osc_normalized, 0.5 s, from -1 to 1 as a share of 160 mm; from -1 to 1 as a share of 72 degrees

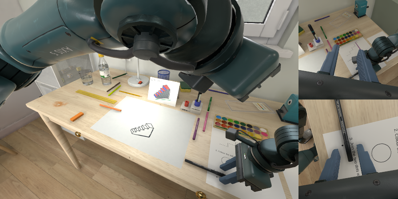R 315 -236 20, 16 31 -94, 90 -44 1, 33. L 325 -148 345, 50 -70 -51, -86 -46 -22, 34. Base. Camera 117 0 440, 82 0 -57, 0 -100 0

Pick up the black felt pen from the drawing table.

[-0.001, -0.002, -0.021, 0.000, 0.000, 0.000, 0.40, 0.000, 0.000, 0.000, 0.000, 0.000, 0.000, 0.38, 0.000, 0.000, 0.000]
